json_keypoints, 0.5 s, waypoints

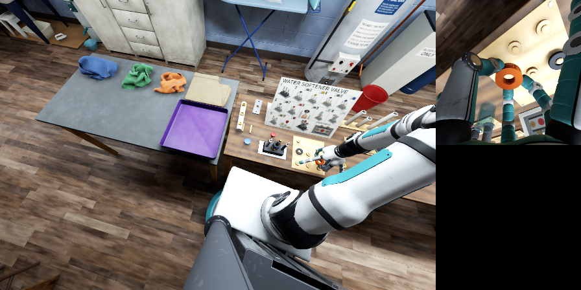R 432 -218 885, 0 -1 -100, 99 13 0, 33, tips 0 -24 146, 104 -34 136, 15 20 146, -15 20 146, -105 -34 136. Base. Camera -4 207 1674, 37 15 -92, 38 -93 0
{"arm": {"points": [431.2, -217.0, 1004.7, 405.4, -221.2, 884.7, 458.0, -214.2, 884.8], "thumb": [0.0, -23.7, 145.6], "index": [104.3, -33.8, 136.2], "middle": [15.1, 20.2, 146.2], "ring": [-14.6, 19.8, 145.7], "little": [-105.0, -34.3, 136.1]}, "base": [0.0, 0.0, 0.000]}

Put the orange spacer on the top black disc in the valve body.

{"arm": {"points": [440.7, -105.5, 1054.7, 421.3, -108.7, 934.8, 459.0, -103.6, 934.7], "thumb": [0.0, 0.3, 130.6], "index": [92.2, -30.1, 143.6], "middle": [1.0, 2.2, 133.2], "ring": [-0.6, 1.8, 133.7], "little": [-100.1, -32.5, 140.1]}}
